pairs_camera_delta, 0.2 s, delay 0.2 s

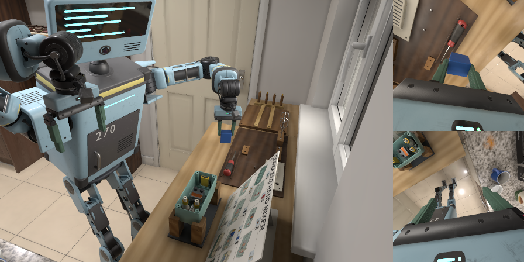R -284 12 655, -2 87 50, -55 41 -73, 110. L 129 7 1157, -2 86 51, -100 -1 -2, 45. Base. Camera 760, 2 -87 -50

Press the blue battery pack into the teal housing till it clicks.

R: position x=+0 y=+1 z=+0 | L: position x=-61 y=+28 z=-87 rotation rx=-0.1 ry=+3.7 rz=+1.9 grip=-10 | base forward=+0 left=+0 turn_left=+0.0
